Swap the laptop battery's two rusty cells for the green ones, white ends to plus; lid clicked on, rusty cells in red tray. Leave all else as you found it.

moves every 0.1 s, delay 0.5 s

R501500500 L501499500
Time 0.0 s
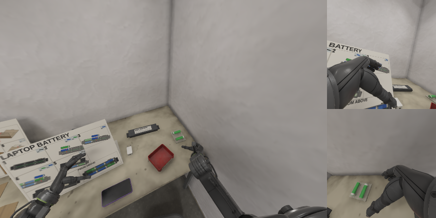C542 R540646333456558569590530533081t513490603i518589604m503590605r489590602l476588586e577628232 L416627298569539561545543422080t513510603i518411604m503411605r489410602l476412586e401598184

hold
Li501500500r500509501l500502501
Lm501500500r500536496l502520506
Li502500500m502500500r502554473l505545497
Lr502546457l506552474
Lr502522461l504535460
Lr501504479
Ll500501486
Lr500500498l501500498
Rt506503501i500503499m500501500 Lr500499497l500499498
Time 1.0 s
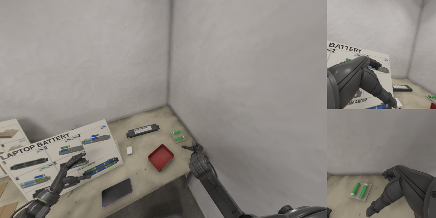C542 R540646333456558569590530533081t513490603i518589604m503590605r489590602l476588586e577628232 L416627298569539561545543422080t513510603i519411604m504411605r489445598l478433591e401598184

Rt531522501i501508497m500508499r500503499
Rt549548489i503521488m500521494r499511496l498504498 Lr500500498
Rt544570472i504527481m500528489r497524487l495508494 Lr500500499
Rt511576460i504524481m500526486r496526483l492513488
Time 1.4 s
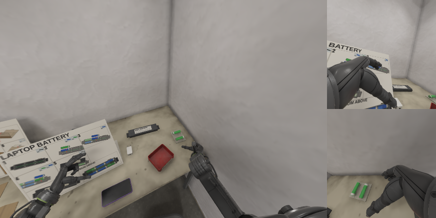C542 R540646333456558569590530533081t513490603i518589604m503590605r489590602l476588586e577628232 L416627298569539561545543422080t513511603i520411604m505411605r492467559l482468552e401598184

Rt490555468i502514486m500519486l492512488
Rt483530481i501503497m500508493r499507493l495507493
Rt490511493i499497503m500501499
Rt495497503i494478517m500477514r500491507l499499501
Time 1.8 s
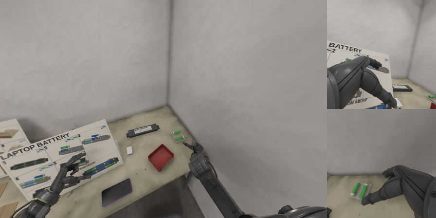C542 R540646333456558569590530533078t541507604i519597601m503598604r489593601l476588585e577628232 L416627298569539561545543422080t513511603i520411604m505411605r492466556l482467551e401598184

Rt493483510i492450524m500438513r502457517l501481510
Rt485470510i494433517m501417483r504424498l508448505
Rt475462502i497445507m502436464r506427466l513436481
Rt476469495m502470465r505456458l511453466
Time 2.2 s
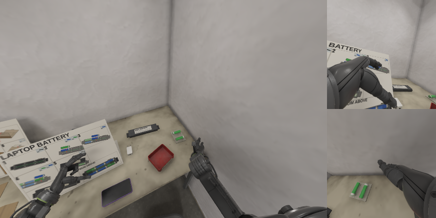C542 R540646333456558569590530533028t554582565i522619584m503626589r486619585l468599576e577628232 L416627298569539561545543422080t513511603i520411604m505411605r492466556l482467550e401598184

Rt482478495i501486497m501494484l507482468
Rt492491497i501492498m500498494l503498487
Rt497497498i500496499m500499495r500500495l501500495 L501500499i500501500
R502499500502497499500t498498499i500497499l500501497 L506501501499500501500t500495501i500508501m500505500
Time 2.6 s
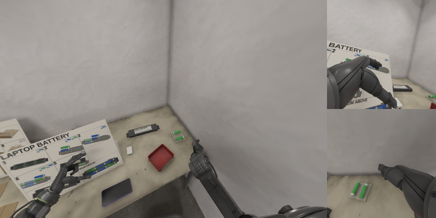C542 R540646333456558569590530533000t540565574i514564608m504551593r487559597l473564588e577628232 L416627298569539561545543422080t513511603i520411604m505411605r492466556l482467550e401598184

R505498502504494497500i500499500 L514502505497500501500
R509496504509487493500 L527504512493500502500m500505500
R511495508513481490500 L541506519490501503500t500495500m500505500
R510495511518476487500 L551509526486501505500t500494501i500502500m500502500l500500499
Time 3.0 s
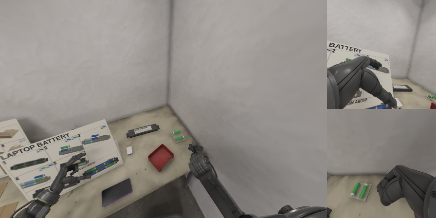C542 R540646333456558569590530533000t519539569i515541605m505537566r492533559l481532553e577628232 L416627298569539561545543422080t513511603i520411604m505411605r492466556l482467550e401598184

R505496513520473485500e539480504 L557510531483500507500t500485502i500507501m500506500r500500498l500500498
R498498515522472484500e529485506 L557512536480499509500t500496500i500501500m500502500r500500499l501500500
R491499516524472484500e515492508 L553515539478498511500t500503499i500498500m500501500r500500501
R484502517525473484500 L546518543476497514500t500507499r500500501
